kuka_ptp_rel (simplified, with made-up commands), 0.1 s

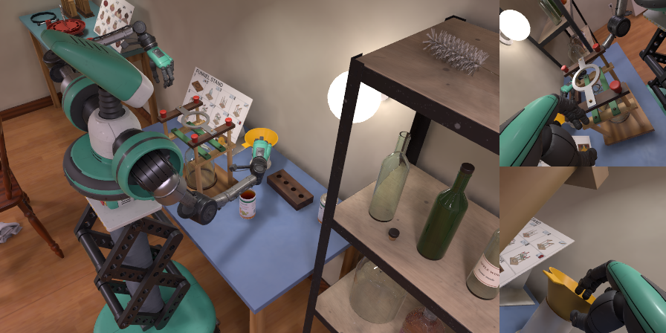R joints 27 -1 -17 58 105 -31 -103, 618 40 870, 54 55 -63, 44 46 77, 23, tips 15 28 124, 24 65 125, 6 66 125, -10 40 66, -21 39 59. L joints 78 96 -59 112 128 -83 -55, 347 344 1149, -1 1 -100, -27 96 1, 36, tips 15 -21 124, 24 -72 125, 7 -73 125, -10 -40 66, -21 -40 59. Torso joints 325. Base. Camera -300 -1093 2045, 46 60 -66, 80 -60 1

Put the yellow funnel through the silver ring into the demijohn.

R: PTP_REL {A1 0.27, A2 0.10, A3 -0.56, A4 -0.49, A5 1.06, A6 0.26, A7 -0.70}
R: GRIP(14.2)
R: SET_thumb({thumb_x 0.1, thumb_y 2.5, thumb_z 0.0})
R: SET_index({index_x 0.0, index_y -2.6, index_z 0.1})
R: SET_middle({middle_x 0.0, middle_y -2.7, middle_z 0.1})
L: PTP_REL {A1 -0.04, A2 0.06, A3 -0.06, A4 0.01, A5 0.02, A6 0.06, A7 -0.09}
L: GRIP(36.2)
